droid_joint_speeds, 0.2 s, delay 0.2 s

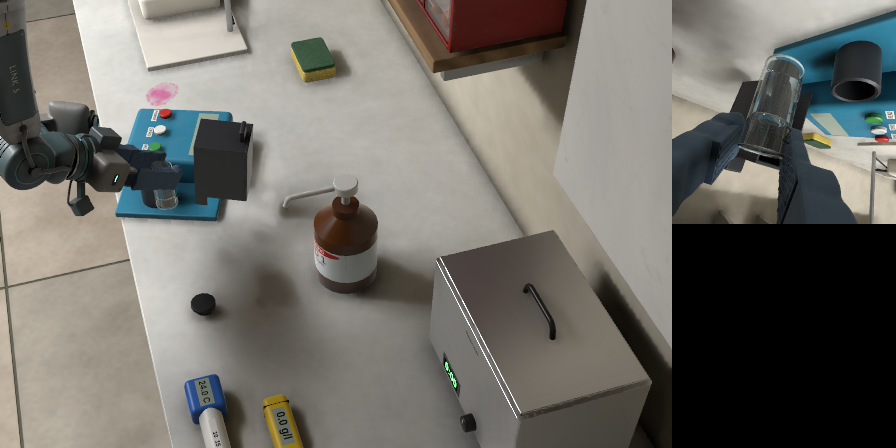R joints -10 50 136 -14 -61 -1, 551 147 146, 74 35 -57, -42 91 1, 34. Torso joints 391. Camera 487 -1032 1175, 20 67 -71, 96 -29 -1

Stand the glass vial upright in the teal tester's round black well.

[-0.15, 0.01, -0.01, 0.14, 0.00, 0.02, 0.68, 0.000]
